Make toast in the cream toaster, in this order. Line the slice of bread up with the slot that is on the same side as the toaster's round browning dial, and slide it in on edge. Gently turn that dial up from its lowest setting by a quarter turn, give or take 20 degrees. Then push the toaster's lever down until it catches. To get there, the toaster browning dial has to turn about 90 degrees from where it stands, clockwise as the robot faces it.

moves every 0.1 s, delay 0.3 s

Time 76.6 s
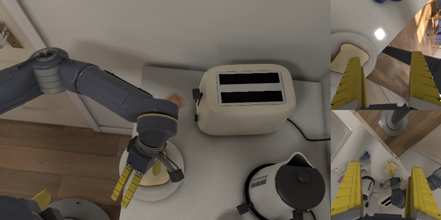C570 R454641244500600500444500583110e507611182 L479714275474583451448445435110e423687347

L511509487495481504500e493533487
L511509487495481504500
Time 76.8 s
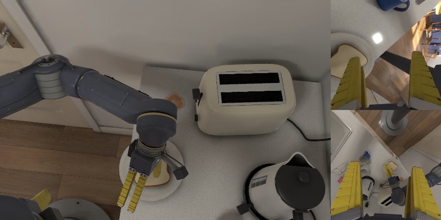C570 R454641244500600500444500583110e507611182 L482716272480580444462441429110e422693346

L511508488495481503500
L510507489495482503500
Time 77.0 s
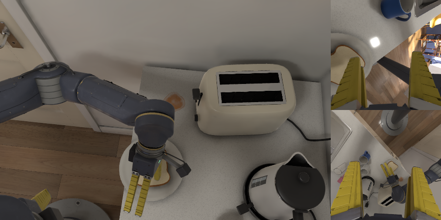C570 R454641244500600500444500583110e507611182 L484718269486578439473437427110e421699344

L509507490496484503500
L508506491496487502500
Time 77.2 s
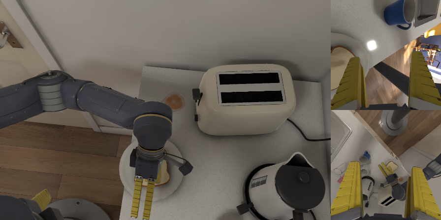C570 R454641244500600500444500583110e507611182 L486719267492575434485434426110e419706341

L505504494497491501500
L502502497
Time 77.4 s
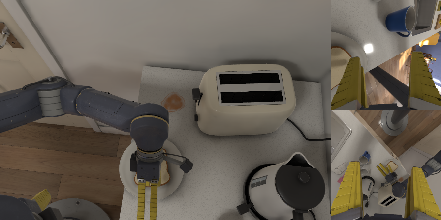C570 R454641244500600500444500583110e507611182 L488721265499573431496431427110e418711339

L501500499500499500500
hold
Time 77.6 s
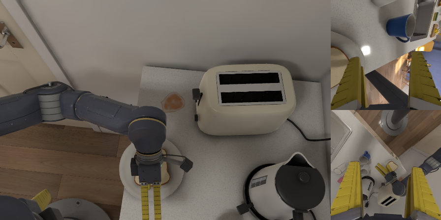C570 R454641244500600500444500583110e507611182 L490722263504571430503430429110e416715336

hold
L499505500
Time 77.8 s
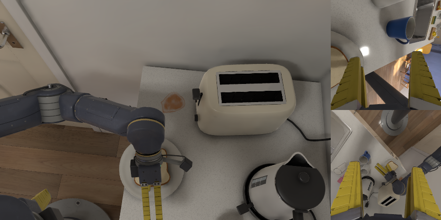C570 R454641244500600500444500583110e507611182 L490722262505571429505429430110e416717336

L499513501
L499520501
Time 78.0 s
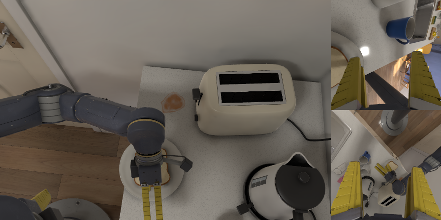C570 R454641244500600500444500583110e507611182 L490722262505571429505429430110e416717335

L499521501
L500517503500499500500e493511497
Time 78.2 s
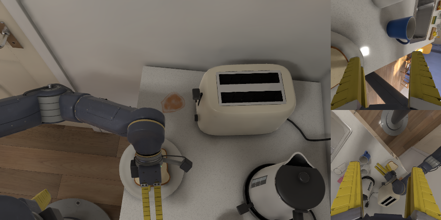C570 R454641244500600500444500583110e507611182 L490723262505571429505429429110e416717335

L502512507500497500500
L504508511500493500500
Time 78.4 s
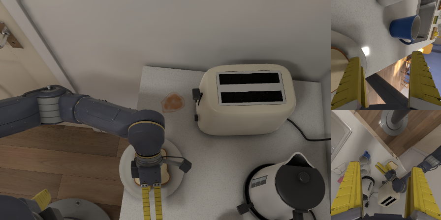C570 R454641244500600500444500583110e507611182 L490728263505571429505429430110e414719335

L507504516501489500500
L508503519500486500500
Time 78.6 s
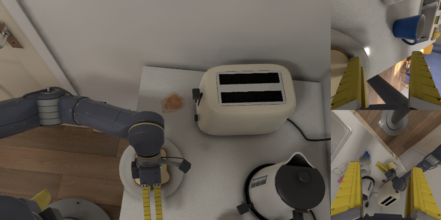C570 R454641244500600500444500583110e507611182 L490731263505571429506429430110e413721335

L509502523500484500500
L506502525500483500500
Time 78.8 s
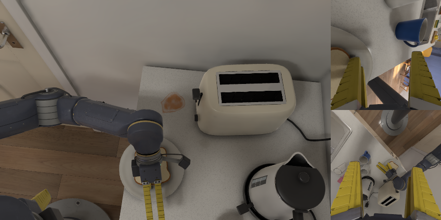C570 R454641244500600500444500583110e507611182 L491732266509571430510429430110e411723335

L503501527500484500500
L499501526500486500500
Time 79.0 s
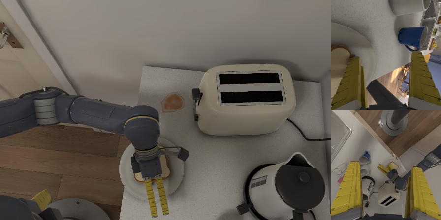C570 R454641244500600500444500583110e507611182 L493733270516571431517429431109e409724336

L497500523500489499500
L495501517500494500500
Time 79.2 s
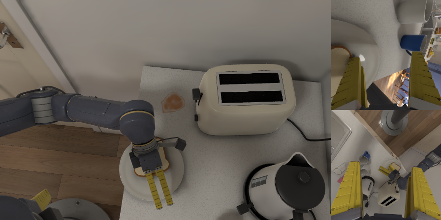C570 R454641244500600500444500583110e507611182 L494733275524571434525430434110e406726337

L495501511500497500460e492505503
L496496508500500500460
